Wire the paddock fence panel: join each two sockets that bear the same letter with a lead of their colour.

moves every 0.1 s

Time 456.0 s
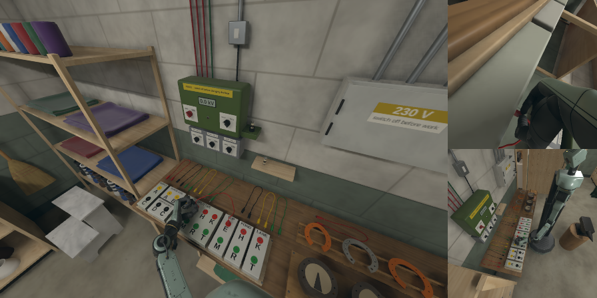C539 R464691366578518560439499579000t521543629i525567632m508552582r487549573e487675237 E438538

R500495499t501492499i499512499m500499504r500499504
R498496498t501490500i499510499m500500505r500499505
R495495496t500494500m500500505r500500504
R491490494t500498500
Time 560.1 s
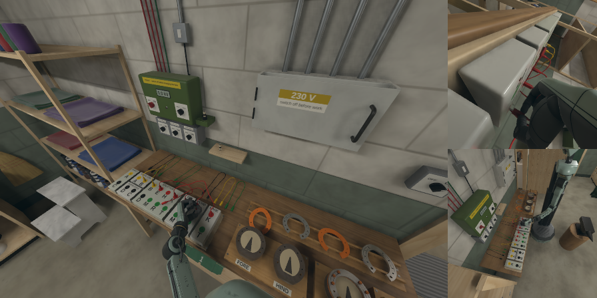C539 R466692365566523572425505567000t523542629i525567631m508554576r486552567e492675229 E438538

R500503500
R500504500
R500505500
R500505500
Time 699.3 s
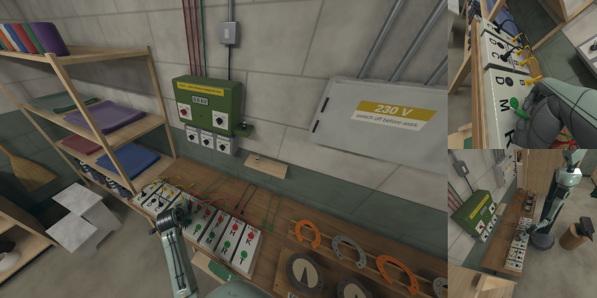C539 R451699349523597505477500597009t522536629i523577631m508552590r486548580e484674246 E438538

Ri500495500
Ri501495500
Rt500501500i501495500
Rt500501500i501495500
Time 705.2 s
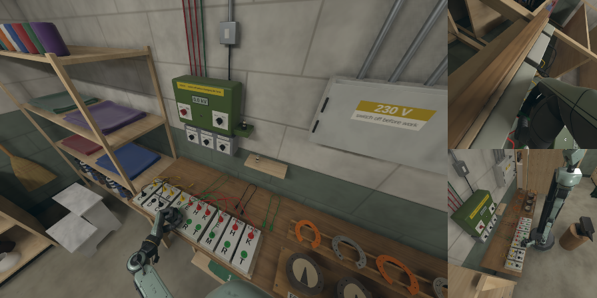C539 R444694353579510560440495580001t521541628i524568631m508554575r486552568e482675240 E438538

R501501500i500501500
Rt500500499
R501499500499500500500t501500499i500501499
R500495500495500501500t501499500i500501499
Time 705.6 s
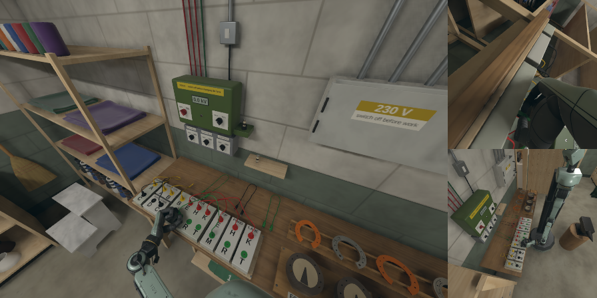C539 R444694353579512560440496580003t522540628i525570631m508554575r486552568e483675239 E438538

R499490499492500503500i500501499
R498487498t500499500
R498488498498500501500i500501500m500500501r500500501
R499493499t500500501i500502500m500499506r500498505
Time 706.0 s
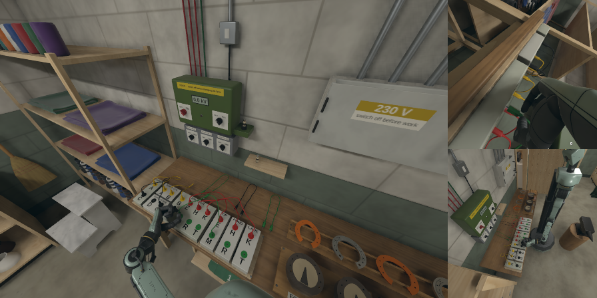C539 R444689352579518559440500580004t522539628i525571630m508553576r486552568e483675239 E438538

Rt500501501m500499507r500497508
Rm500500507r500497508
Rm499500507r500499506
Rt500502500i499499501m499500507r500500504
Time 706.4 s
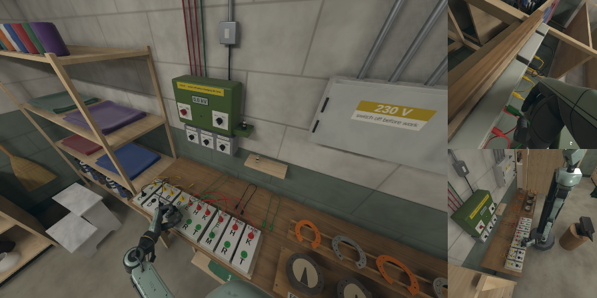C539 R444689352579518559440500580003t522540629i524572630m508552586r486549578e483675239 E438538

R500501500t500505500i500496501r500500503
R500502500
Rt501504500i501495500
R500502500t500503500i500494500
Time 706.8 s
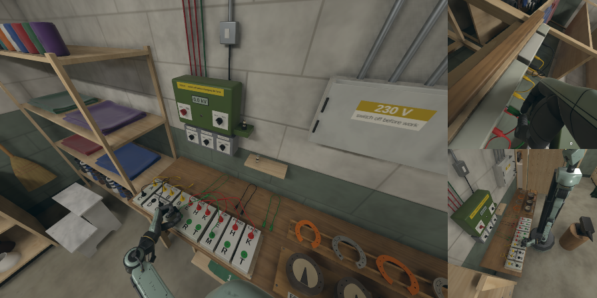C539 R444689352579518559440500580000t522545629i525568631m508552589r486549580e483675239 E438538

R500504500t500503500i500494500
R500506500t500501499i500498498
R500509500t502511493i503489492m500500498r500500497
R500512500t504521486i505480484m500500496r500500496
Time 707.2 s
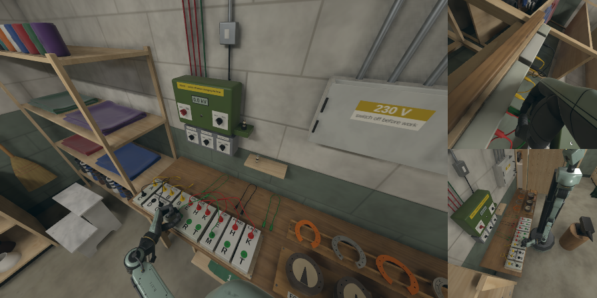C539 R443691353579517559440499580000t522546628i526566631m508553588r486549578e482675240 E438538

R500513500t504525482i505475481
R500514500m500500496r500500496
R500514501t506526482i506474481m500500496
Rr500500497
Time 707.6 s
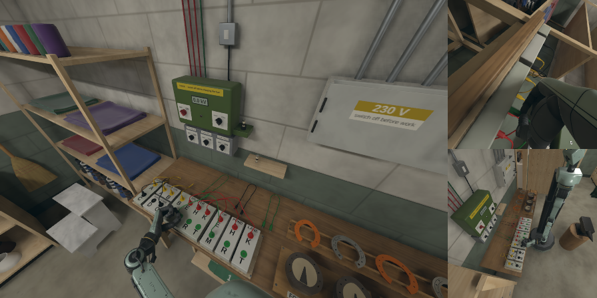C538 R443692353579517559440498580000t521547629i525566631m508553583r486549574e482675241 E438538

Rm500500496r500501497
hold
Rt505521487i505480486r500500498
R501513501t501507496i501492496m500500501r500499501
R501511501t500499500i500501500m500500502r500499502
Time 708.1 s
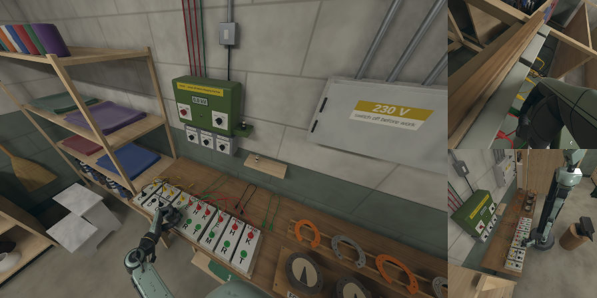C538 R443692353579518559440498580000t521546629i525566631m508553580r486549571e482675241 E438538

R501508501
R501505501t500498500
R501501501i500502500
R501498501t500496500i499504500
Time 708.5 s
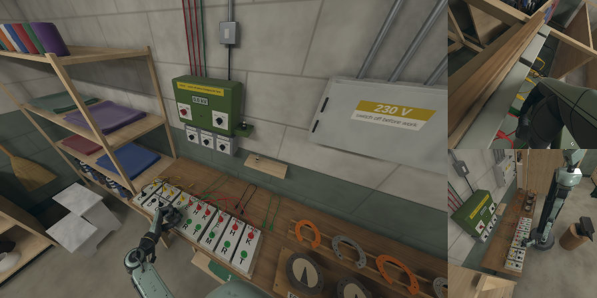C539 R444691352579518559440499580000t521545629i525566631m508553581r486548573e483675239 E438538

R500497501500500499500t501494500i499509500m500500503r500500502
R499496500t501493500i499508500m500499504r500500504
R497495497m500500506r500500505
R495494495t501498500i500501500m500499504r500500504
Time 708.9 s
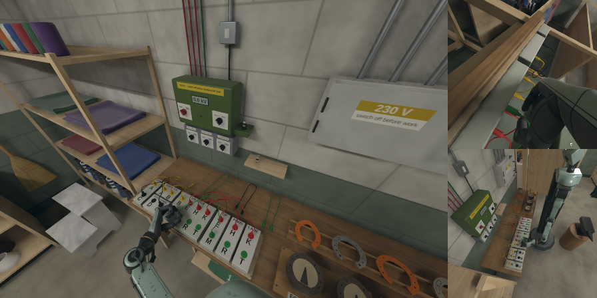C539 R443690352579518559440500580007t522538629i524575631m508552586r486548577e482675239 E438538

R491490494m500500503
R489483492m500501502
R491474491499500501500r500500501
R497469493498500502500
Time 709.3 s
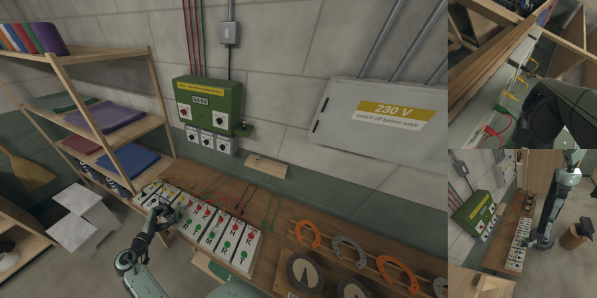C539 R439682349579518559440500580007t522537629i524575631m508552589r486548579e481674239 E438538

R511471498495498505500
R525477504492496508500
R535486507490496510500
R539495508489496511500
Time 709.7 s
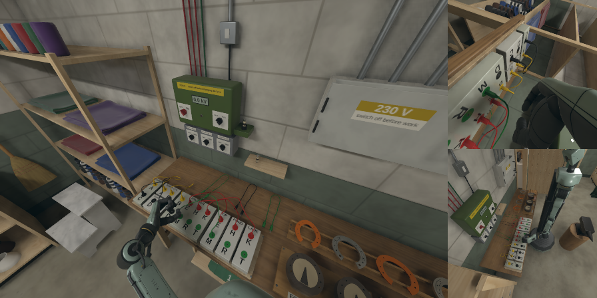C539 R448673350573534560436502577008t522538629i524575631m508553589r486548580e486675237 E438538

R539498509489495511500
R536499509490495510500
R532499508491496509500
R531500507491496509500
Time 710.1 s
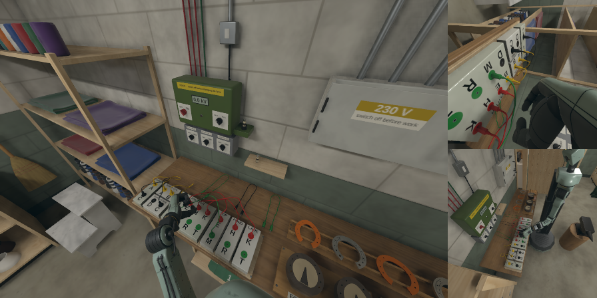C539 R464673353561554557430504571008t522538629i524575631m508553589r486548580e490675234 E438538

R531500508491496509500
R532500508490496509500
R532500508490496509500
R531500508491496510500
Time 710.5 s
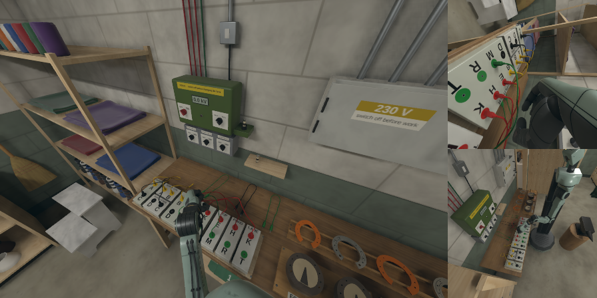C539 R478673357549570552425504566008t522538629i524575631m508553589r486548580e490675239 E438538

R531500509490496510500
R534500509489496510500
R536501510489496510500
R536501510489496510500
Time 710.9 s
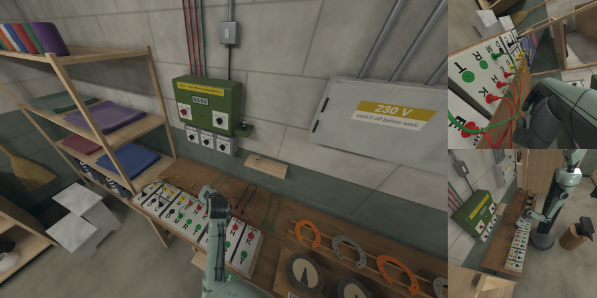C539 R492674360534584543420501560008t522538629i524575631m508553589r486548580e493673252 E438538

R539500511488495511500
R544501512487494513500
R548501514486494513500
R546502513487495512500
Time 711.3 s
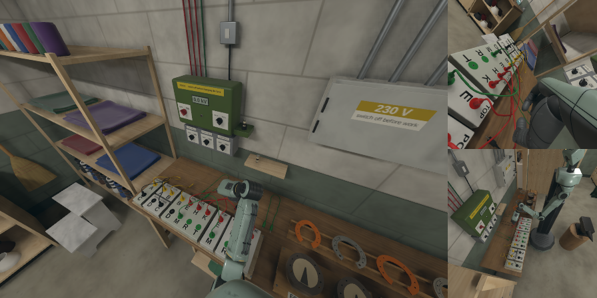C539 R511675365513595527415497552008t522538629i524575631m508553589r486548580e506667270 E438538

R540503511488496511500
R536505509489496510500
R533511508491496508500
R529521506493497507500
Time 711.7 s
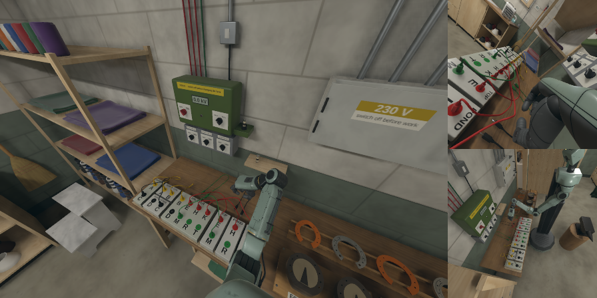C539 R527678369496599511412491547008t522538629i524575631m508553589r486548580e520657283 E438538

R518531503495498505500
R506539499
R500540497
R498536497
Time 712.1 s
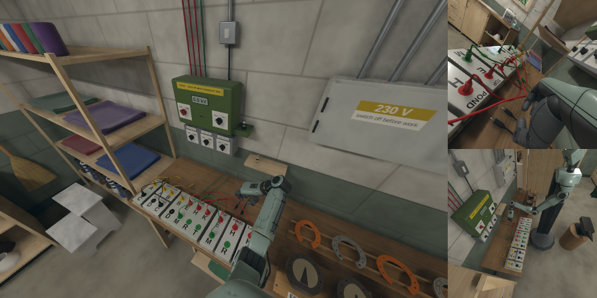C539 R532694369491599506412489546008t522538629i524575631m508553589r486548580e522656283 E438538

R498527497
R499517498
R499508499
R499503500
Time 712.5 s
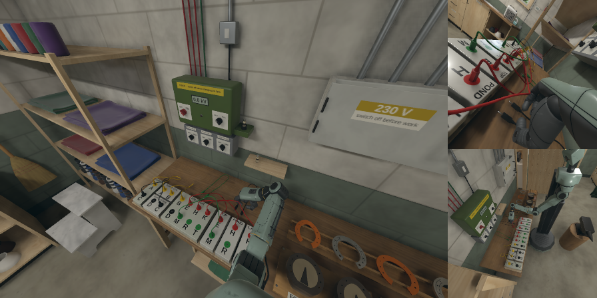C539 R531703368491599507412489546008t522538629i524575631m508553589r486548580e521657281 E438538

hold
hold
R499504497
R497510494499500500500
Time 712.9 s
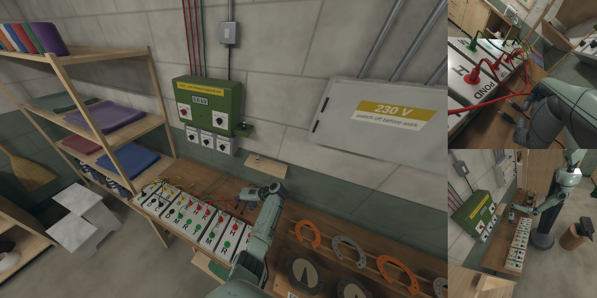C539 R531704368492599507412489546008t522538629i524575631m508553589r486548580e521658281 E438538

R496515493
R496516493
R498514496
R499511498
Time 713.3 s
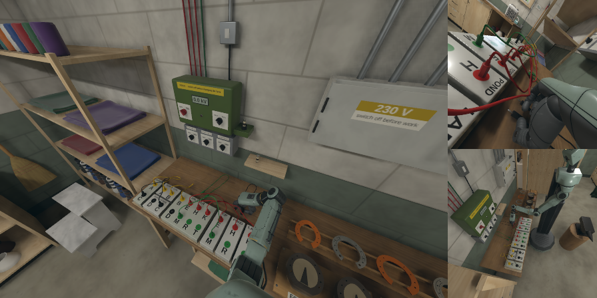C539 R530710365491599506412490546008t522538629i524575631m508553589r486548580e519659279 E438538

R500508499
R500506500
hold
hold
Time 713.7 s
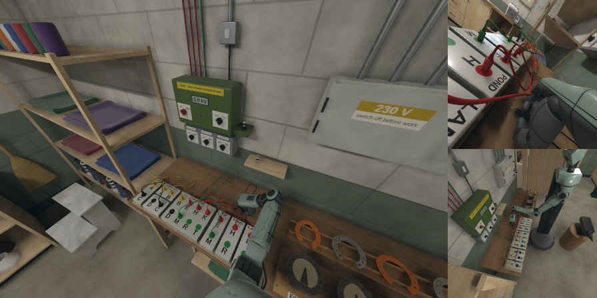C539 R530713365491599506412490546007t522538629i524575631m508553589r486548580e519660279 E438538

Rt500501500i500498500
Rt500504500i501495500
hold
Rt500504500i501495500
Ri500495500
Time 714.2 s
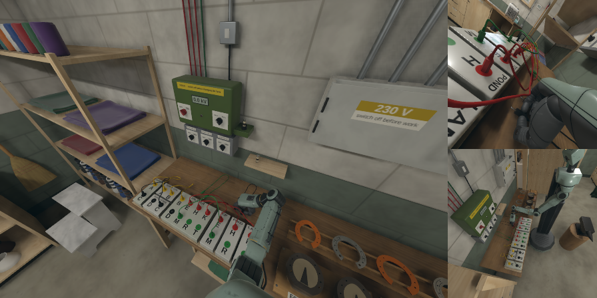C539 R529713365491599506412490546001t522541629i525570631m508553589r486548580e519660278 E438538

Rt500503500i500498500
Rt500503498i500496498m500500499r500500499
R500499500i501495497m500500498r500500498
R500496500t501503498
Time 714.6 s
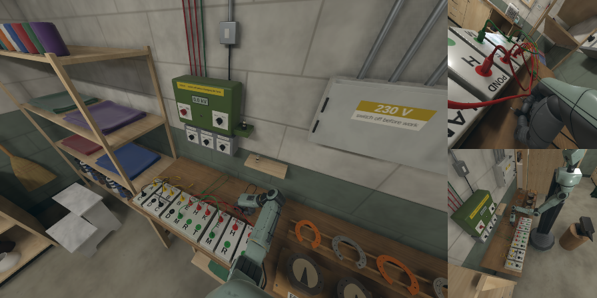C539 R529713365492599506412490546000t522542628i525569631m508553588r486548578e519660278 E438538

R499490502t500504498i501494497m500500498r500500498
R499483504t501505498m500500498r500501498
R497475507500502499500t500506498i501494497m500500498
R495469510500505499500
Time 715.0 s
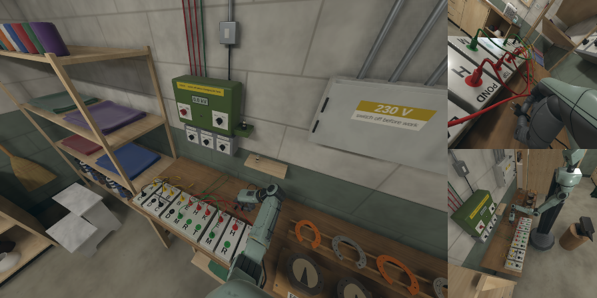C539 R528704367493600506413491548000t522542629i525568631m508553586r486549576e519659280 E438538

R494470511500513498500t501507497i502492496m500500499r500500499
R494473511500521496500
R494476511500527494500t501508496i501491495m500500499r500500499
R494477512500530493500
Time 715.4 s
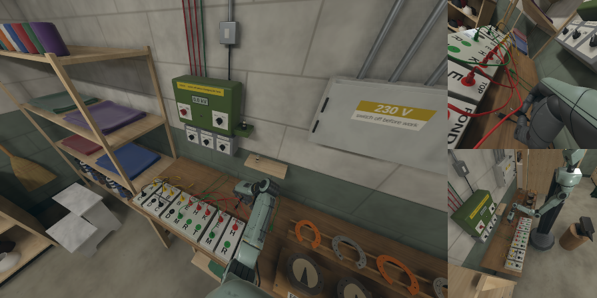C539 R526692373502600507434496575000t522542629i524568631m508553585r486549575e514662277 E438538

R493478511500530493500t501510496i502490495m500500498r500500499
R492476510501528493500
R490468505503521490500t501511495i502489494r500500499
R487458498505512486500
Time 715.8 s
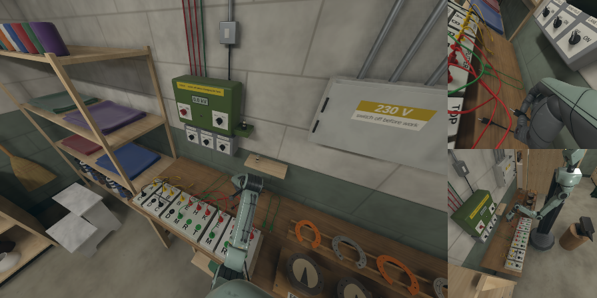C539 R523678375518598507466500594000t522543629i525568632m508553583r486549574e506665274 E438538

R484447492506504483500t501511495i501488493r500500499
R482441487506498481500t501512494i502487492m500500499
R480440484507496479500
R476442483507496479500t502513493i503486491
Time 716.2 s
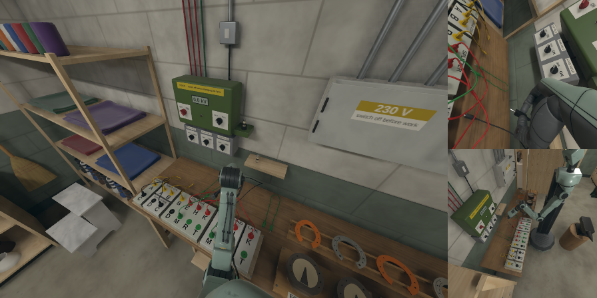C539 R516652370546587518465499594000t522543629i524568632m508553582r486549573e498665277 E438538

R471449482506497479500
R467456481507499478500
R465461481507500479500t502515492i503485490m500500499r500501499
R465464482506500480500
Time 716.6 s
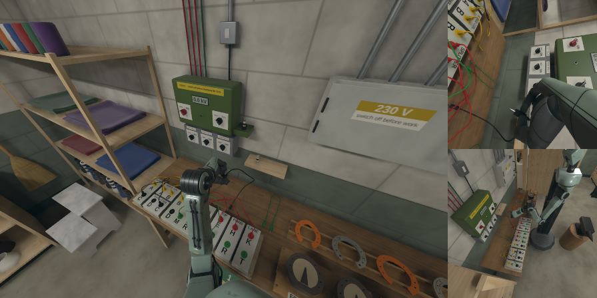C539 R503631362569566528463499593000t523543628i527568632m508553582r486550573e486665277 E438538

R467465483506499481500i502483489m500500499r500501498
R473465486505499484500t502516491m500500499
R480466490504500487500
R489468495502500491500t503517491i501482489m500500499
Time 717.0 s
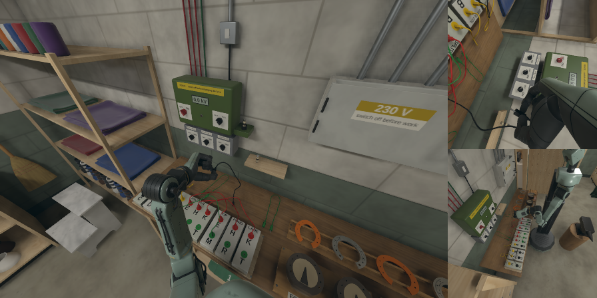C539 R492615357582547533462500593000t522543628i527568632m508553581r486550571e473663277 E438538

R496465499501500493500
R497456499503501491500t503518490i502481487
R493447497505501487500
R488443494506501485500t504519489i504480486m500500499r500500499
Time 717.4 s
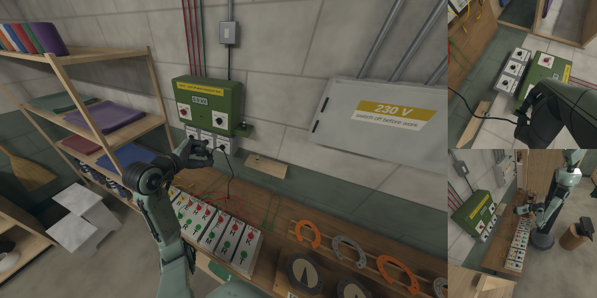C539 R490594355588532535463500593000t522543629i525568632m508553580r486550571e464655287 E438538

R484447491505502486500
R481461488504503490500t503520488i504479485
R479476486503503493500
R476489485501503496500t503522488m500500499r500500499
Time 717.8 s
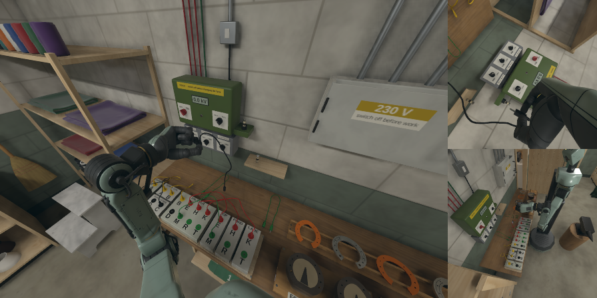C539 R482578350593518533467500594000t523543629i525568632m508553579r486550570e450647290 E438538

R473498484500504499500
R473500484500504500500t504522487i505478484
R473500484500504500500
R473500483500504500500t504523486i505477483m500501499r500501499
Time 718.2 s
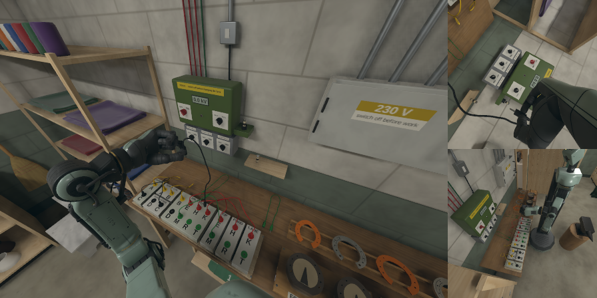C539 R470578342595518527472500596000t523543629i524568632m508553578r486550569e441646284 E438538

R474500484500504500500
R475500485500504500500t504524485i506476482
R477500486500503500500
R482500488500502500500t504525484i506475481m500500499
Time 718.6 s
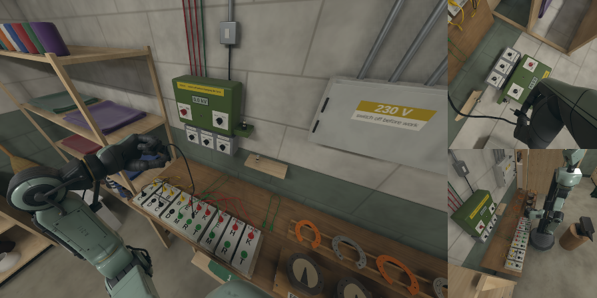C539 R459578335596517523477500597000t523543629i524568631m508554577r486551569e433644277 E438538

R486500491500502500500
R490500494500502500500t504526483r500500499
R493500496t504527483i506474480
hold
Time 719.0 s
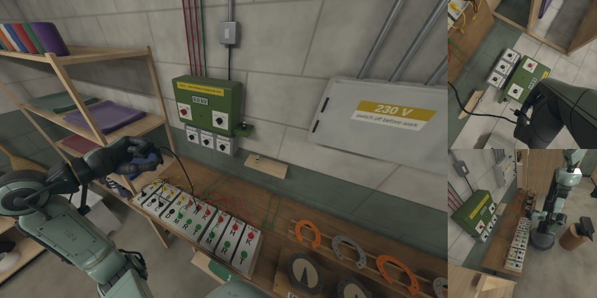C539 R455578333596517521479500598000t523543629i525567632m508554577r486551568e430644275 E438538

hold
R500500500
hold
hold
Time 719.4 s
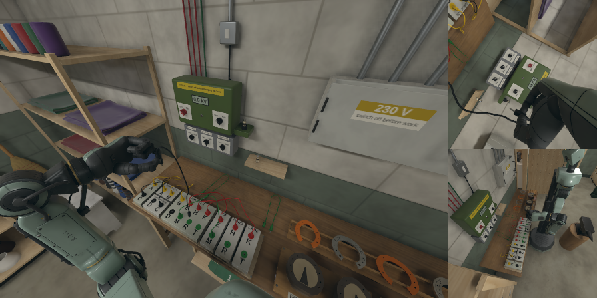C539 R455578333596517521479500598000t523543629i525567632m508554577r486551568e430643274 E438538

R499500501 B499500500
R496500502 B496500500
R494499503 B492500500
R493499504 B491500500
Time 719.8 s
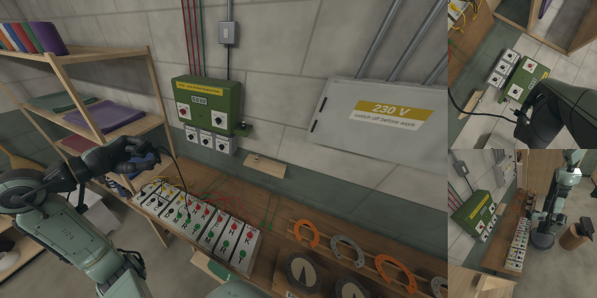C539 R453578334596517520479500598000t523543629i525567632m508554577r486551568e429643275 E438538

R495500503 B492500500
R496500502 B494500500
hold
hold
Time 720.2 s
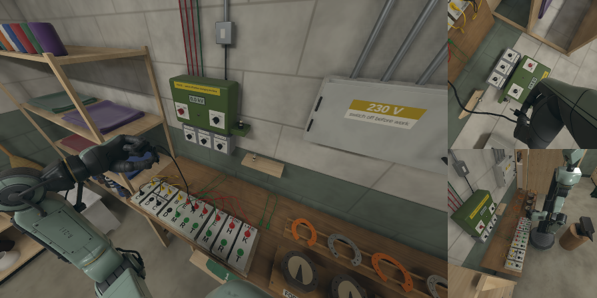C539 R451578335596517521479500598000t523543629i525567632m508554577r486551568e429642275 E438538

hold
hold
hold
hold
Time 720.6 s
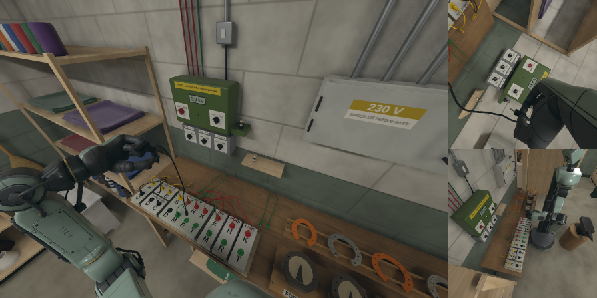C539 R451578335596517521479500598000t523543629i525567632m508554577r486551568e429642275 E438538

hold
hold
hold
hold
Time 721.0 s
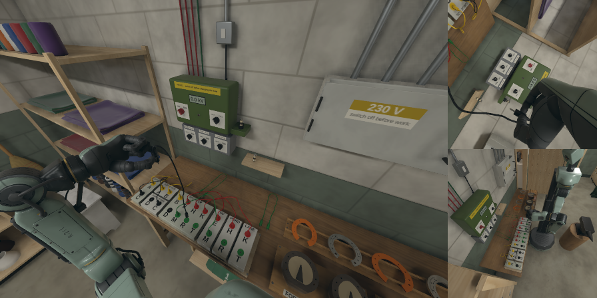C539 R451578334596517521479500598000t523543629i525567632m508554577r486551568e429642275 E438538

hold
hold
hold
hold
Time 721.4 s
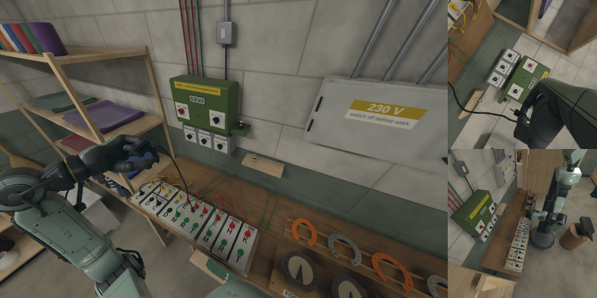C539 R451578334596517521479500598000t523543629i525567632m508554577r486551568e429642275 E438538

hold
hold
hold
hold
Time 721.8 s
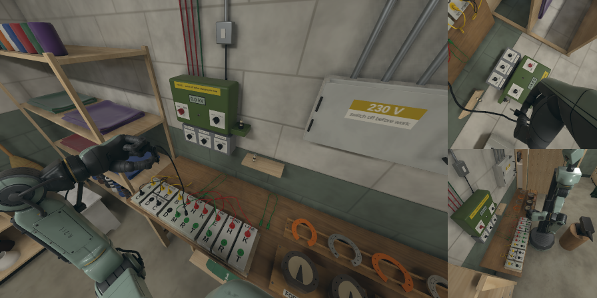C539 R451578334596517521479500598000t523543629i525567632m508554577r486551568e429642275 E438538

hold
hold
hold
hold
